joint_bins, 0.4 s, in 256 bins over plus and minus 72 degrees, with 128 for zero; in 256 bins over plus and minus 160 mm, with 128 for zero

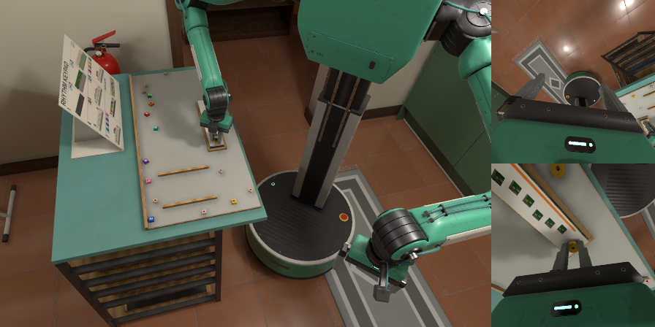R joints -20 62 -37 118 -149 61 37, 247 -380 50, 0 0 -100, -21 98 0, 20. L joints 57 41 -61 93 66 -95 44, 629 246 303, 0 0 -100, 0 -100 0, 110. Torso joints 887. Base. Camera 1039 115 1063, -57 -26 -78, -48 87 6

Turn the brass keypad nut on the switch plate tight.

114 113 151 128 125 137 200 25 128 128 128 128 128 128 128 255 129 128 128 128
